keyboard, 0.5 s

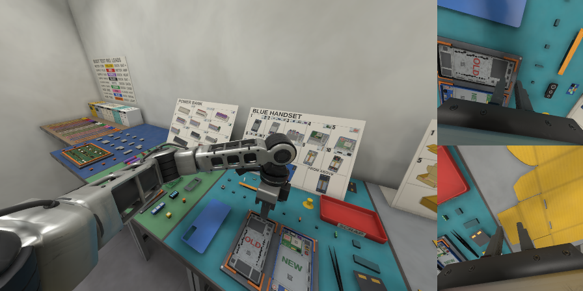R 446 337 102, 0 100 0, 76 0 -65, 29. L 139 369 296, 0 100 0, 51 0 86, 21. Base. Camera 421, 0 46 89, 100 0 0

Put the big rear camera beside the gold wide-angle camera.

L> a79 f1 w95
